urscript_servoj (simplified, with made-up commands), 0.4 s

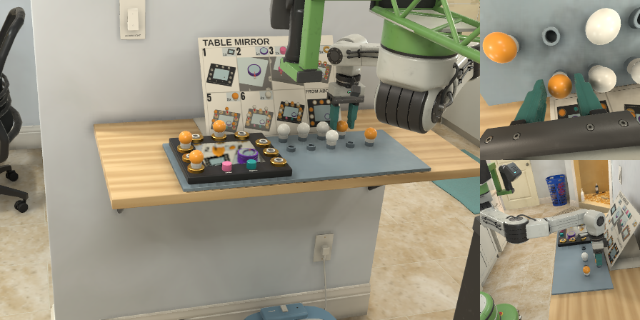R joints 53 90 -100 91 90 -80 38, 901 -156 52, 0 0 -100, 0 100 0, 44. Torso joints 396. Base. Camera -710 668 730, 87 -28 -41, -28 -96 5
servoj([0.9268, 1.5748, -1.7414, 1.5905, 1.5704, -1.4001, 0.6618])
rq_move(135)
set_torso([0.396])
set_base([0.000, 0.000, 0.0000])

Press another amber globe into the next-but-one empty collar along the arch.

servoj([0.9232, 1.5617, -1.7487, 1.5821, 1.5593, -1.3938, 0.6594])
rq_move(240)
set_base([0.000, 0.000, 0.0001])
